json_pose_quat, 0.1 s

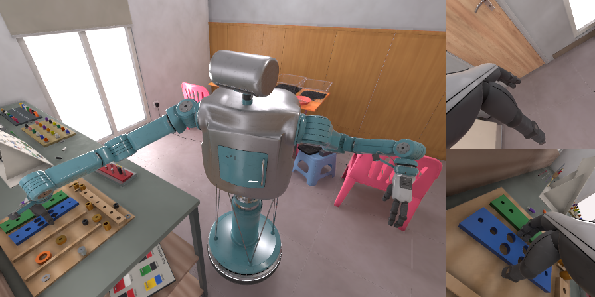R 548 -630 29, 0 0 -100, -22 -98 0, 67, tips 15 6 124, 24 88 126, 6 88 125. L 145 540 50, 0 0 -100, -100 0 0, 96, tips 15 12 123, 21 -106 124, 4 -106 125. Base. Camera 832 165 676, -78 -28 -56, -33 94 -1
{"right": {"position": [0.548, -0.630, 0.029], "rotation": [0.001, 0.994, -0.111, 0.003], "gripper": 0.067, "thumb": [0.015, 0.006, 0.124], "index": [0.024, 0.088, 0.126], "middle": [0.006, 0.088, 0.125]}, "left": {"position": [0.145, 0.540, 0.050], "rotation": [0.000, 0.707, -0.707, 0.000], "gripper": 0.096, "thumb": [0.015, 0.012, 0.123], "index": [0.021, -0.106, 0.124], "middle": [0.004, -0.106, 0.125]}, "base": [0.000, 0.000, 0.000]}

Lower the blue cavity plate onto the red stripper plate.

{"right": {"position": [0.548, -0.631, 0.025], "rotation": [0.000, 0.994, -0.111, 0.002], "gripper": 0.066, "index": [0.024, 0.087, 0.126]}}
